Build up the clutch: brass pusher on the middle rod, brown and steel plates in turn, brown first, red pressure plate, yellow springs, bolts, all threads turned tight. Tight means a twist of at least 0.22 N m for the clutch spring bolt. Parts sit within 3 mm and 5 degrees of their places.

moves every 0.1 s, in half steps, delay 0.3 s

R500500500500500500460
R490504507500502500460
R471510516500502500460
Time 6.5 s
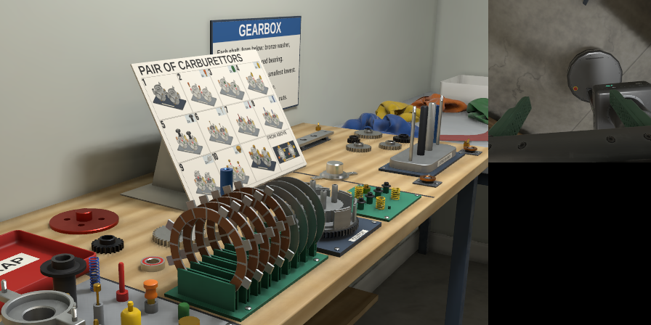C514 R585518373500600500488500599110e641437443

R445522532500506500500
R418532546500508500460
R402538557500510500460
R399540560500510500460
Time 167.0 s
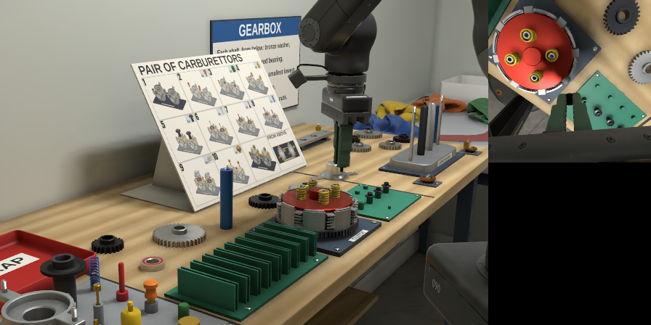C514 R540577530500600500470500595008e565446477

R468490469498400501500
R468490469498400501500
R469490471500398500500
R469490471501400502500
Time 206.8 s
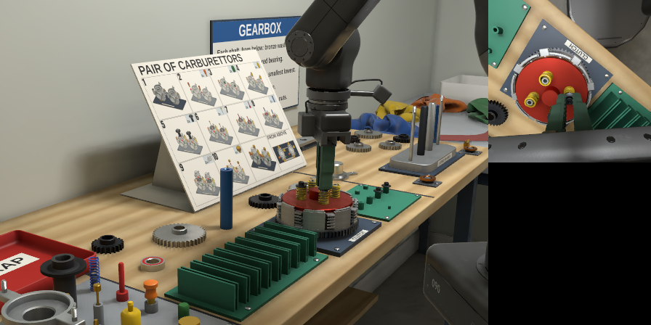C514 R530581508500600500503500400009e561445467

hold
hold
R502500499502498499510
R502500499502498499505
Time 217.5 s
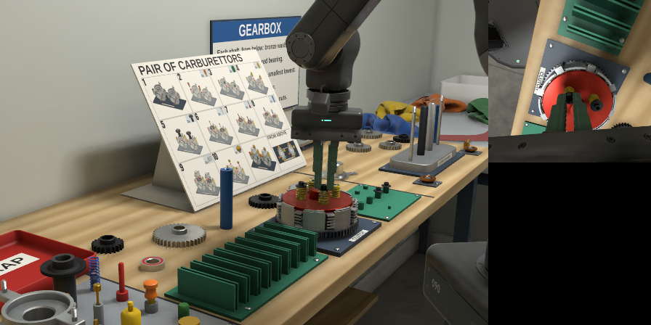C514 R530581508500600500401500517008e561445467

R501500498500620500500
R501500498500620500500
R501500498500620500500
R499500498500618500500
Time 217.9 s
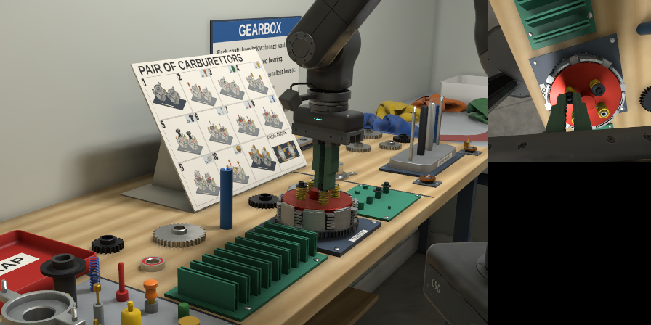C514 R530581508500600500437500578008e561445468

R500500500500618500500
R500500500500620500500
R500500500500620500500
R500500500500620500500
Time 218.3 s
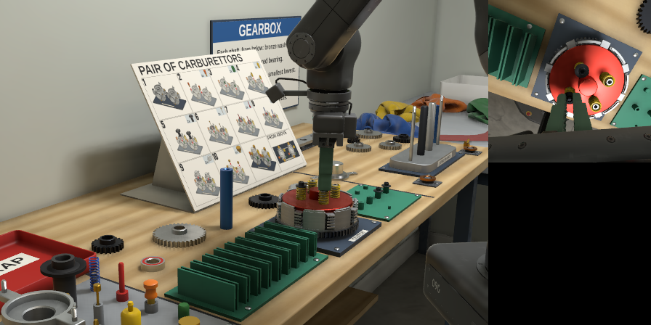C514 R530581508500600500522500598008e561445467

R502500499500620500500
R502500501500620500500
R502500501500620500500
R502500501502620499500
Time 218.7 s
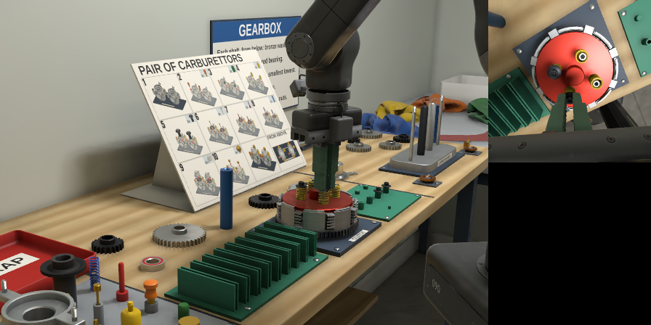C514 R530581508500600500590500544008e561445468

R502500501502618499500
R504500501502618499500
R504500501500620500500
R504500501500620500500
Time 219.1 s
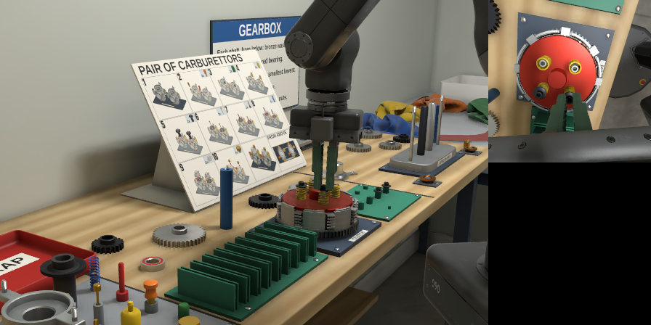C514 R530581507500600499595500467008e560445468

R504500501502620499500
R504500499501620498500
R506500498499588498500
R506500498500540500500
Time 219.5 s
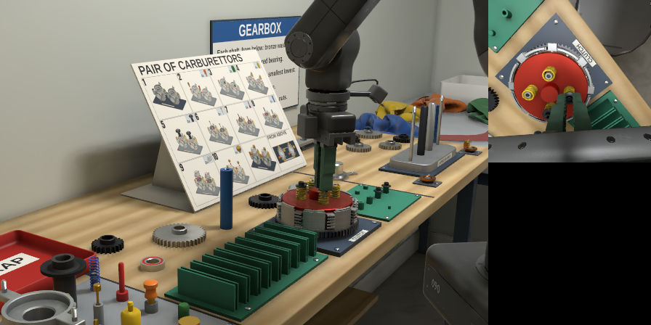C514 R530581508500600499523500403008e561445468

hold
hold
R502498499500500500500
hold
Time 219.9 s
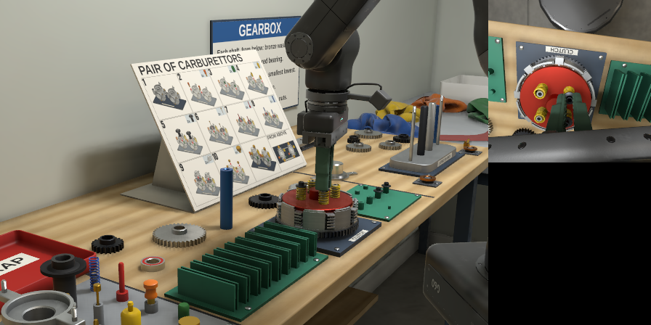C514 R530581508500600500462500408008e561445468

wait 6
R501498498500500500510
R501498498500500500505
hold
hold
hold
R500500500
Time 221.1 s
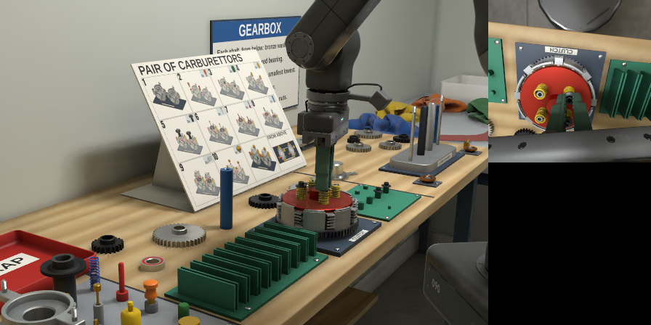C514 R530581508499600500461500408008e561445468

hold
R502500499499464498500
R505500496499414498500
R503500497500388500500
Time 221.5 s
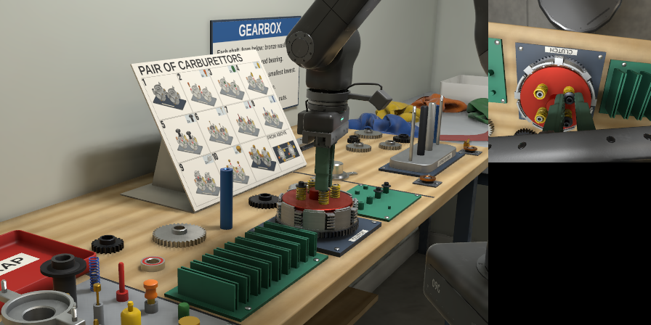C514 R530581508499600500461500408013e561445468

R501498498501382502500
R502498499501380502500
R502498499500380500500
R501500498500382500500
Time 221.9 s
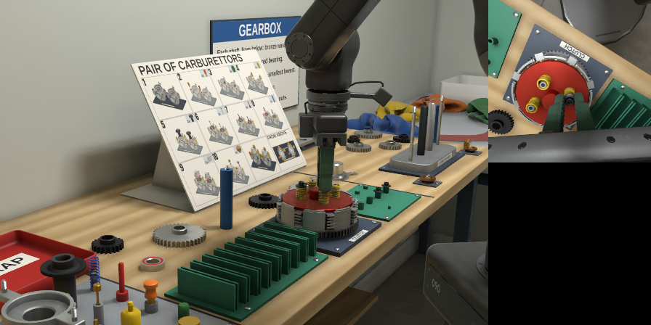C514 R530581508500600500502500400013e560445468

R499500498500382500500
R501500498500380500500
R501498498500380500500
R501498498500380500500
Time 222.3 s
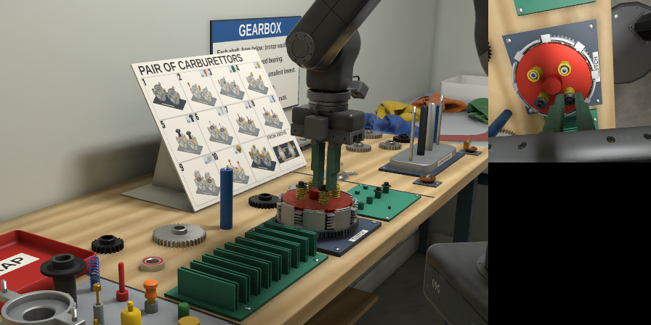C514 R530581508500600500585500448013e561445468

R500500500500380500500
R500500500500380500500
R502498499500382500500
R501498498500382500500
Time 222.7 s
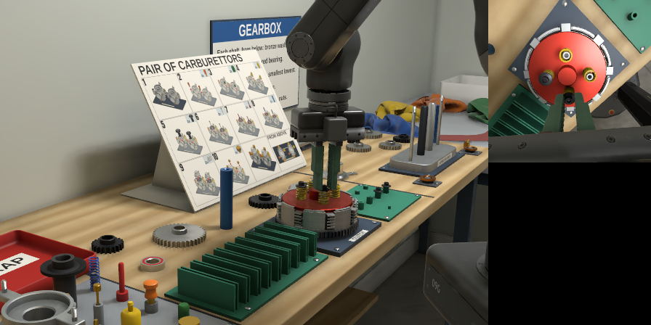C514 R530581508500600500594500534013e561445468

R501500498500380500500
R499500498501380502500
R500500500501380502500
R502498499500380500500
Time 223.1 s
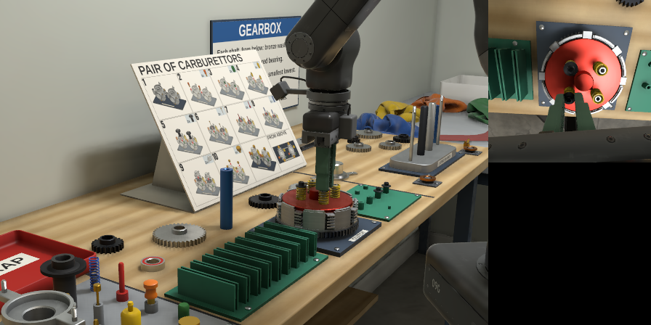C514 R530581508500600500532500595013e561445468

R501498498500382500500
R501500498500382500500
R501500498502382499486
R499498498502416499500
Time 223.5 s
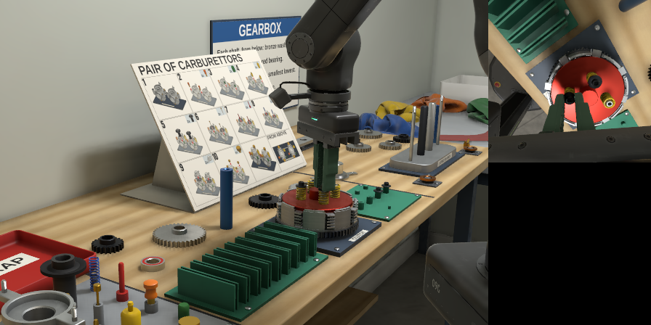C514 R530581508500600500446500584013e561445468

R499498498500464500500
hold
hold
hold
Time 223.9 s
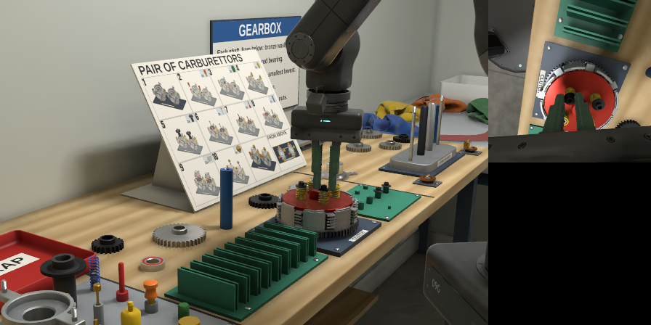C514 R530581508501600500402500521013e560445468

R502500499
R502500499500536500500
R502500499500584500500
R502500499500612500500
R502500499500618500500
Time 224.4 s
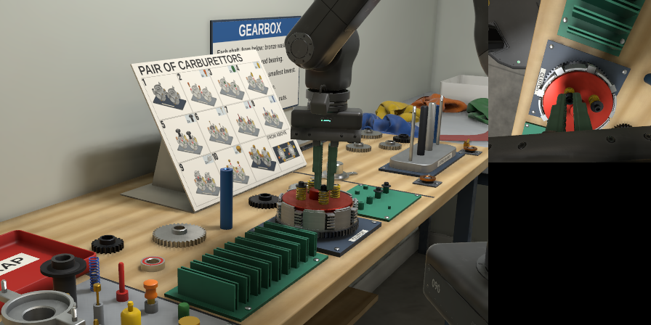C514 R530581508500600500402500520009e560445468

R502500499500618500500
R502500499502620499500
R502500499502620499500
R502500499500620500500
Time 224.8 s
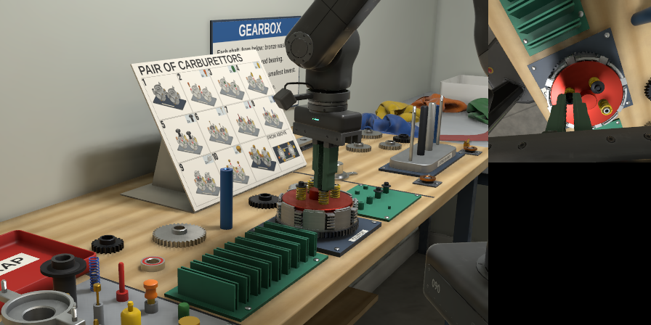C514 R530581508500600500448500585009e561445468

R502500499500620500500
R502500499500620500500
R502500499500618500500
R502500499500618500500
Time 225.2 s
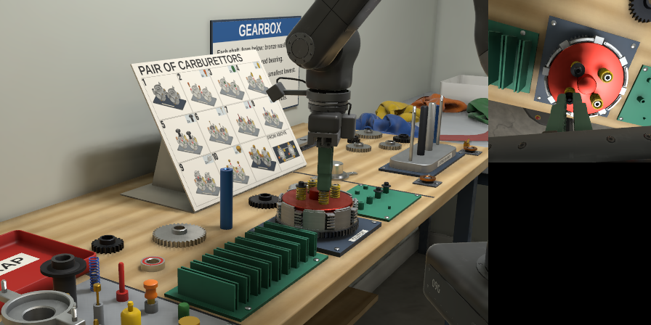C514 R530581508500600500535500594008e561445468

R502500499500620500500
R502500499500620500500
R502500499500620500500
R502500499500620500500
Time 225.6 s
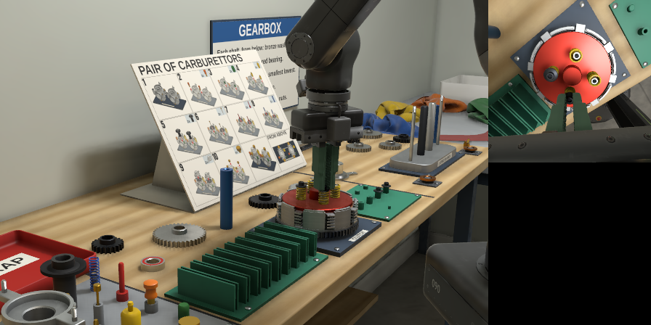C514 R530581508500600500595500532008e561445468

R502500499500620500500
R504500499500620500500
R504500499500620500500
R504500499499618498500
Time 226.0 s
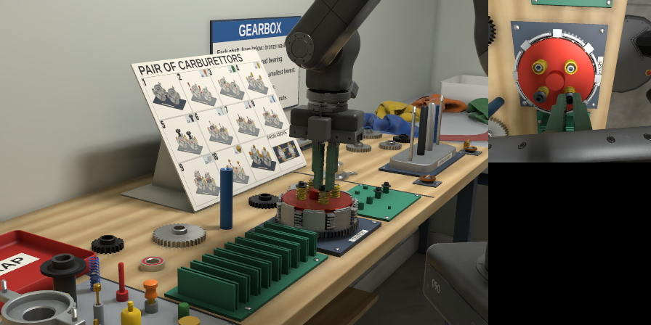C514 R530581508500600500584500445008e561445468

R504500499499618498500
R504500499499618498500
R504500499502584499500
R504500499502536499500
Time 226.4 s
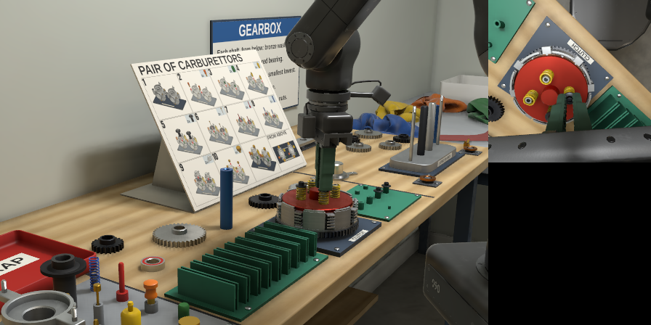C514 R530581508500600500510500401008e561445468

hold
hold
R502498499500500500500
hold
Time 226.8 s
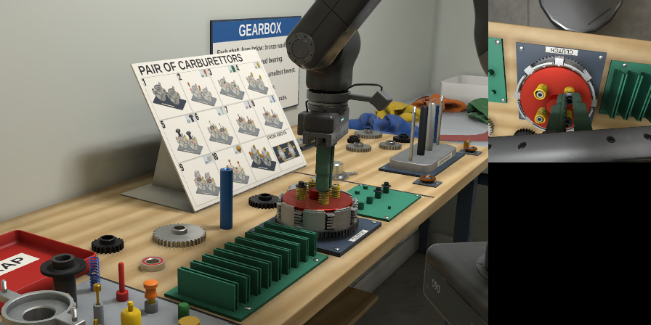C514 R530581508500600500462500408008e561445468

hold
hold
R502498499500500500500
hold
hold
hold
R502498499500500500510
R502498499500500500505
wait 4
R499500498500496500500
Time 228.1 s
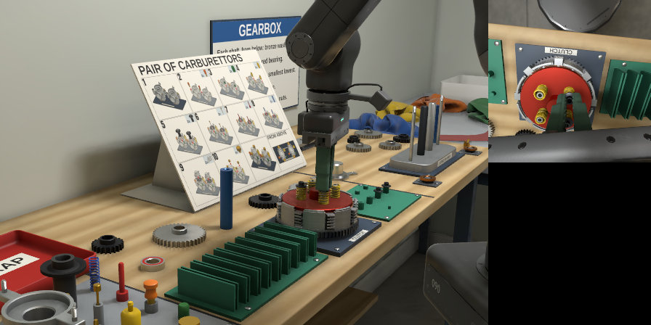C514 R530581508499600500460500408008e561445468

R501500498500458500500
R503500497500410500500
R503500497502386499500
R502500499502382499500
